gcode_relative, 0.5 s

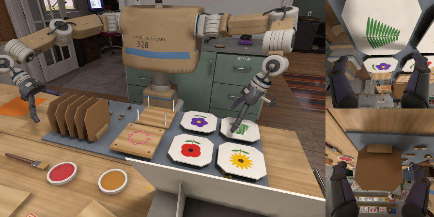R 558 -256 89, 0 73 -68, -100 0 0, 126, tips 0 -86 140, 0 85 140. L 375 418 73, 1 -39 -92, 100 1 0, 126, tips 0 86 139, 0 -85 140. Base. Camera 1063 359 482, -82 -27 -50, -31 95 0

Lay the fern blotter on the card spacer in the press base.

T1 G91 G1 X0.5 Y32.2 Z-23.1 A0.0 B0.2 C0.6 S126.1
T1 M100 (thumb) 0.0 14.2 6.1
T1 M100 (index) 0.0 -13.5 5.9
